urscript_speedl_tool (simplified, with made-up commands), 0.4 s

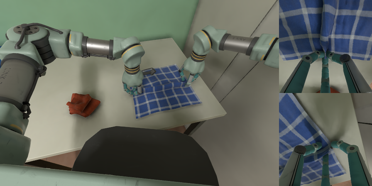R 251 495 451, 0 100 1, 70 1 -71, 30, tips 0 -20 147, 23 13 147, -20 12 146. L -29 494 376, 0 100 1, 70 0 -71, 0, tips 0 8 146, 7 -5 147, -5 -4 145. Base. Camera 1310, 0 80 60, 100 0 0

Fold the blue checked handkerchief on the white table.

right: speedl(in_tool([-0.008, -0.003, 0.001, 0.00, 0.00, 0.00]), a=5)
right: rq_move(226)
right: set_thumb([0.000, 0.015, -0.001])
right: set_index([-0.012, -0.006, -0.001])
right: set_middle([0.013, -0.006, -0.001])
left: speedl(in_tool([0.000, 0.000, 0.000, 0.00, 0.00, 0.00]), a=5)
left: rq_move(187)
left: set_thumb([0.000, 0.000, 0.000])
left: set_index([0.000, 0.000, 0.000])
left: set_middle([0.000, 0.000, 0.000])
set_base([0.000, 0.000, 0.000])
